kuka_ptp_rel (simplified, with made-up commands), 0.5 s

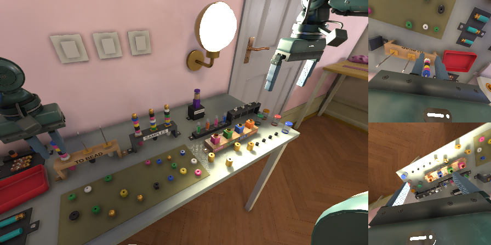R joints -23 126 27 82 -57 94 -171, 439 -445 1031, 0 0 -100, 0 100 0, 110. L joints 116 43 -112 95 107 -84 63, 487 220 907, 2 0 -100, -27 96 -1, 27. Torso joints 265. Base. Camera 112 -26 1208, 77 -24 -59, -30 -96 0

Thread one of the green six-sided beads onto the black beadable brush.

R: PTP_REL {A1 0.01, A2 -0.11, A3 -0.05, A4 0.15, A5 -0.08, A6 -0.11, A7 0.05}
L: PTP_REL {A1 -3.25, A2 -0.29, A3 -3.84, A4 17.27, A5 -6.99, A6 9.55, A7 25.53}
L: GRIP(27.1)
SET_torso({t1 1.0})
